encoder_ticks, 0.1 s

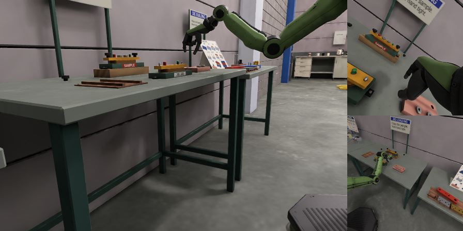R joints 44 20 85 -81 19, 691 -353 972, 23 -9 -97, 87 -43 25, 23, tips 15 20 124, 15 73 125, 6 43 75, -10 40 66. Torso joints 646. Base. Camera 690 880 944, 7 -97 -24, -100 -7 -2
2546,2272,3015,1131,2269,23,15,20,124,15,73,125,6,43,75,-10,40,66,646,0,0,2048

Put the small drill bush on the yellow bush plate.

2578,2326,2966,1057,2324,23,15,20,124,15,73,125,6,43,75,-10,40,67,646,0,0,2048
